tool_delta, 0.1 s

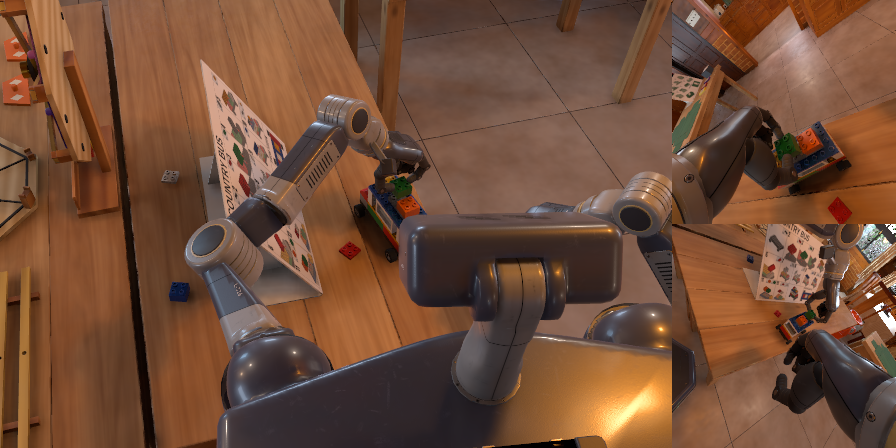R 313 927 688, 0 100 0, -81 0 59, 7, tips 18 31 107, 18 63 107, 7 43 74, -10 40 66, -21 39 60. L 118 985 912, 0 100 0, -89 0 -46, 16, tips 17 -25 107, 18 -66 108, 7 -45 62, -10 -43 56, -22 -41 51. Base. Camera 1129, 0 77 64, 100 0 0

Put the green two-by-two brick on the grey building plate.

R500500500500500500500t500500500i500500500m500501501r500500500l500500500 L498499500500502501485t500490496i502512495m500500500r500500500l501501501 B500500500
